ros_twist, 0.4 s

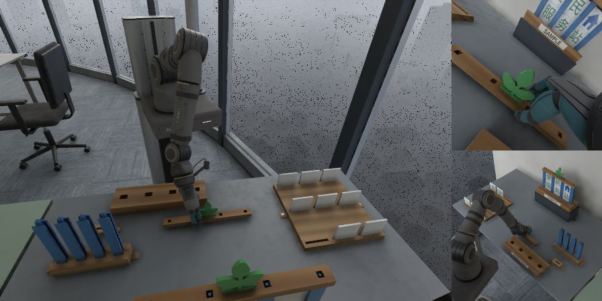R 519 -63 20, 5 17 -98, 96 -29 0, 20, tips 13 23 104, 17 56 105, 4 56 105. Base. Camera 999 -217 625, -73 38 -57, 45 90 2

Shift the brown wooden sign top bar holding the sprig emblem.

twist: {linear: {x: -0.004, y: -0.003, z: -0.011}, angular: {x: 0.01, y: -0.03, z: 0.00}}
gripper: {position: 0.006}
thumb: {thumb_x: 0.000, thumb_y: 0.000, thumb_z: 0.000}
index: {index_x: 0.000, index_y: 0.000, index_z: 0.000}
middle: {middle_x: 0.000, middle_y: 0.000, middle_z: 0.000}
cmd_vel: {linear: {x: 0.000, y: 0.000}, angular: {z: 0.000}}
